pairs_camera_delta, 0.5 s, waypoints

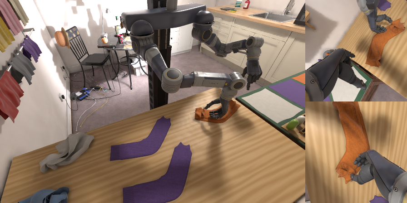R 336 52 844, -66 41 63, 70 63 32, 32, tips 15 23 124, 21 70 125, 4 70 125, -12 71 122, -28 73 109. L 574 -115 886, 3 74 67, 9 -67 74, 70, tips 15 12 123, 15 -103 125, 6 -43 74, -10 -40 66, -22 -39 60. Base. Camera 1449, -3 -74 -67

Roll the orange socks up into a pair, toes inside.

R: position x=-3 y=-15 z=-13 rotation rx=-4.2 ry=+10.9 rz=-11.9 grip=+13 thumb thumb_x=+1 thumb_y=-7 thumb_z=+0 index index_x=+0 index_y=+6 index_z=+0 middle middle_x=+0 middle_y=+6 middle_z=+0 ring ring_x=+0 ring_y=+7 ring_z=+0 little little_x=+0 little_y=+6 little_z=+0 | L: position x=+0 y=+0 z=+0 grip=-1 thumb thumb_x=+0 thumb_y=+0 thumb_z=+0 index index_x=+0 index_y=-3 index_z=-1 middle middle_x=+0 middle_y=+0 middle_z=+0 ring ring_x=+0 ring_y=+0 ring_z=+0 little little_x=+0 little_y=+0 little_z=+0 | base forward=+0 left=+0 turn_left=+0.0
